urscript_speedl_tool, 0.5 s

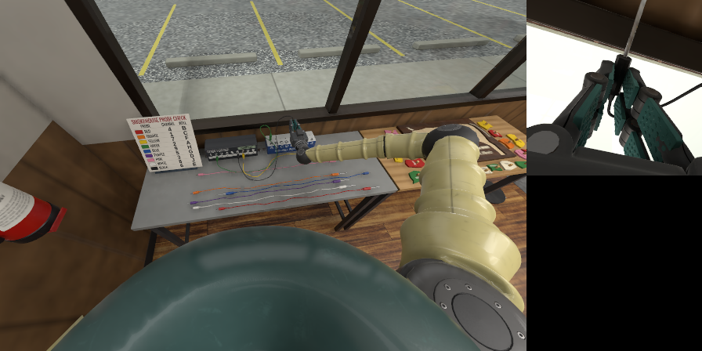R 167 648 795, -16 -1 99, -99 0 -16, 13. Base. Head -6 55. Camera 827, 0 82 57, 100 0 0

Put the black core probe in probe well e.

speedl(in_tool([0.032, -0.001, -0.002, 0.00, 0.00, 0.00]), a=5)
rq_move(254)
set_base([0.000, 0.000, 0.000])
set_head([0.00, 0.00])
